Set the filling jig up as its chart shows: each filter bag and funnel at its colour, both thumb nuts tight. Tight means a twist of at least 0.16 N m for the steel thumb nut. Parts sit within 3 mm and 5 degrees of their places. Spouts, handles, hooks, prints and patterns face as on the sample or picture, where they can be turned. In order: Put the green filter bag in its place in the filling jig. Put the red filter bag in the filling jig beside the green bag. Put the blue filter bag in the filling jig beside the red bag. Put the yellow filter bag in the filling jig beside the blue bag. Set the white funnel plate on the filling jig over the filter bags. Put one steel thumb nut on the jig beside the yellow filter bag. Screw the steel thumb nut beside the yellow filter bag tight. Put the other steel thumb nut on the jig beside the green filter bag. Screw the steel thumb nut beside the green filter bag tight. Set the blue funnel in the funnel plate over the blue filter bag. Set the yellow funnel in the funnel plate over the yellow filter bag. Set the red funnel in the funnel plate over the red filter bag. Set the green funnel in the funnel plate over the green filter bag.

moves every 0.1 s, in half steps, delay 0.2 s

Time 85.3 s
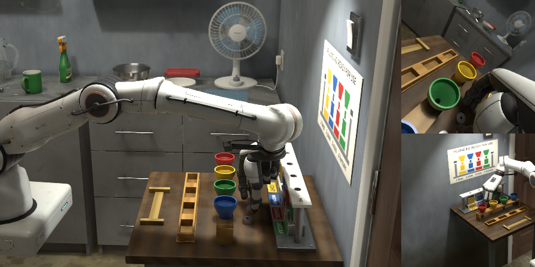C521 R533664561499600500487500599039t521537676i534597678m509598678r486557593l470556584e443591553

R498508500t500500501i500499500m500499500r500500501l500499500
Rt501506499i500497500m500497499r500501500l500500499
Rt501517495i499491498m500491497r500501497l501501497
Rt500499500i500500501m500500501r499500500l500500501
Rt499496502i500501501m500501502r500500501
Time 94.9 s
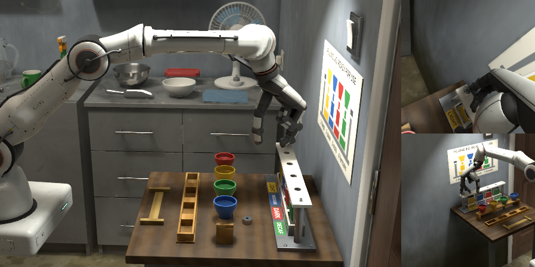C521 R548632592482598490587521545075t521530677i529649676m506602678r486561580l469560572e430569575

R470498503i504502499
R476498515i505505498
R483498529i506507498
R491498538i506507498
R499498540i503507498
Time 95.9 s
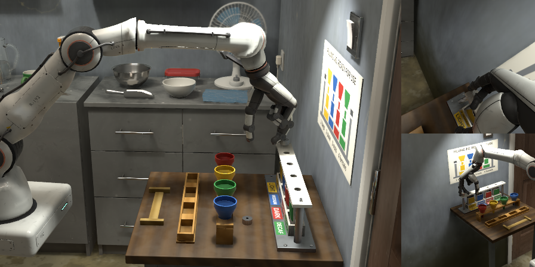C521 R545632600481598489586522545078t521530677i530656674m506602678r486561580l469560572e427567578

R513498472i502493503
R507496470i501495502
R497498468i500493502
R487498470i500491503
R477498477i500493502
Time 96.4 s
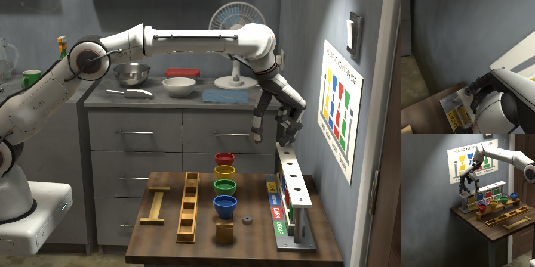C521 R549632594481598490586521546076t521530677i530653675m506602678r486561580l469560572e431570575

R470498489i501493503
R468498503i502493502
R474498517i503493502
R481498529i505492502
R489500538i506492502
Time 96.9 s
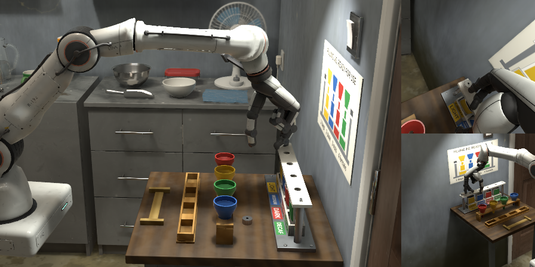C521 R542632592482598490587521544069t521530677i529639679m506602678r486561580l469560572e424564574

R497500540i504494502
R505498534i501497501
R513498520i497507499
R520498505i496513497
R522498491i497513497
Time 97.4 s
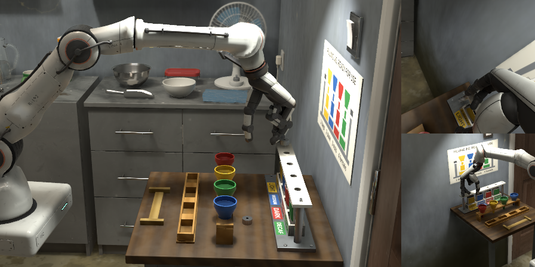C521 R544632600481598489586522545068t522530677i532637680m506602678r486561580l469560572e426565578

R521498479i498514495
R517498469i495515494
R509498464i493510496
R497498466i496497501
R487496470i502493503
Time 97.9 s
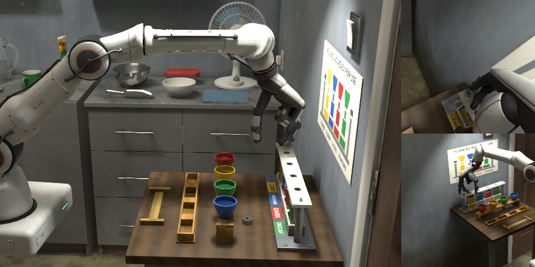C521 R549633595481598489586522546078t522530677i527657673m506602678r486561580l469560572e431570576

R479496479i504494503
R474498489i505497501
R470498501i506494502
R474498515i508491503
R481498531i508492503
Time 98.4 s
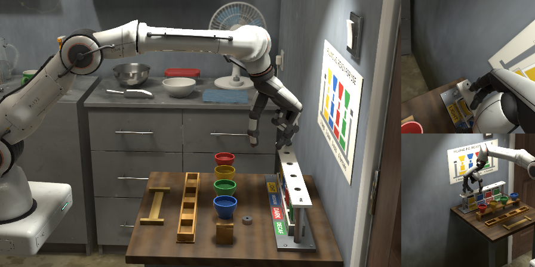C521 R544632590482598490587521545074t521530677i528649676m506602678r486561580l469560572e425565574

R487500542i508492503
R497500542i504495501
R507498534i499506498
R513498522i496511497
R518500505i495508498
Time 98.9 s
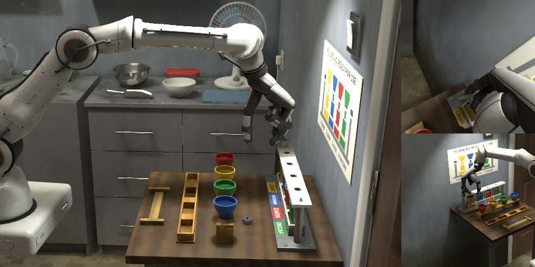C521 R543632599481598489587522545068t521530677i535636680m506602678r486561580l469560572e425564577

R522498491i497505499
R521498479i498504499
R517498469i496507497
R509498464i494506497
R497498464i494499500
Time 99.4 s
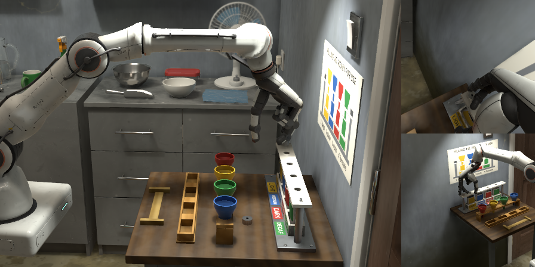C521 R548632598481598490586522546075t522530677i531651676m506602678r486561580l469560572e431570577

R487496468i496493502
R479496479i502493503
R474498491i504497501
R476498497i505499501
R484498500i508501500
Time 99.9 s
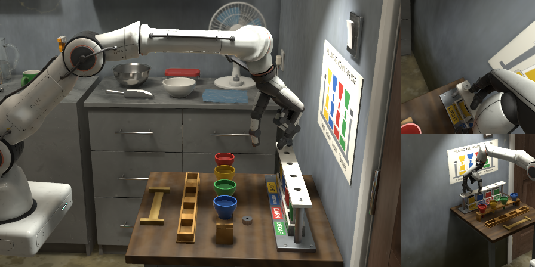C521 R545632591481598490587521545073t521530677i527645678m506602678r486561580l469560572e427566574

Ri509506498
Ri510508497
Ri509509497
Ri506507497
Ri503507497
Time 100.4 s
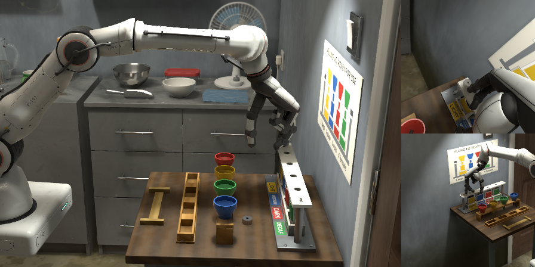C521 R544632590481598489587521544073t521530677i533645678m506602678r486561580l469560572e425564574

R496500512i500511496
R491500520i497504499
R487500530i497498501
R489500542i501497501
R493500546i508498501
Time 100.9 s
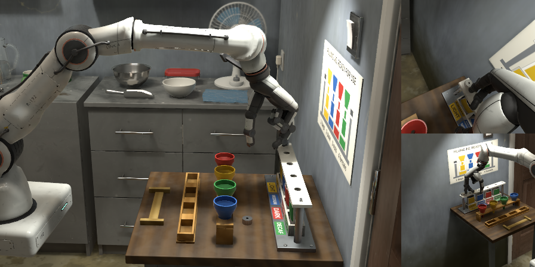C521 R543632592482598489588521543072t521530677i524645678m506602678r486561580l469560572e424563575

R501502542i509509498
R513500528i510515496
R522500511i507515495
R524498495i499506498
R519498481i495498501
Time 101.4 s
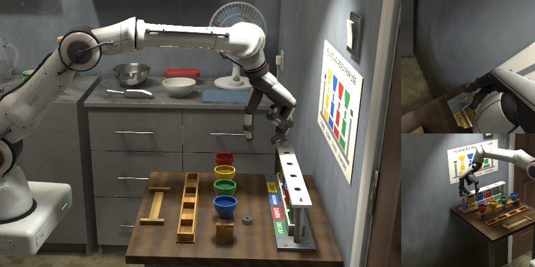C521 R545632600481598489586522545075t522530677i537650676m506602678r486561580l469560572e427566578

R515498474i494494502
R509498470i496498501
R501498466i494495501
R489496464i493493502
R477496473i494493502
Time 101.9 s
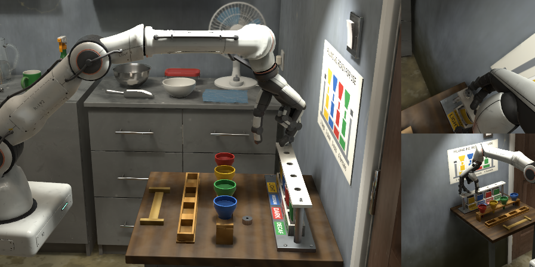C521 R549632593481598490586521546075t522530677i528651676m506602678r486561580l469560572e431570575

R472498487i499493502
R472498499i503497501
R476498511i505502500
R483498523i505502500
R489498536i508503500
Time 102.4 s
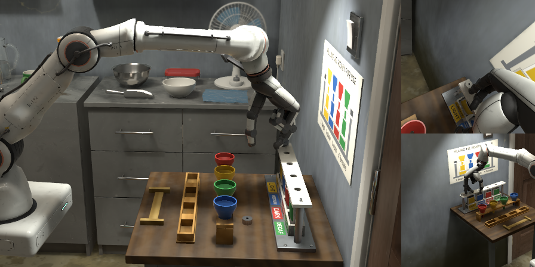C521 R542632592481598490587521545071t522530677i526642679m506602678r486561580l469560572e425564574

R497498542i510511497
R505498538i510516495
R513498528i506516495
R520500509i498511495
R524498495i493500500
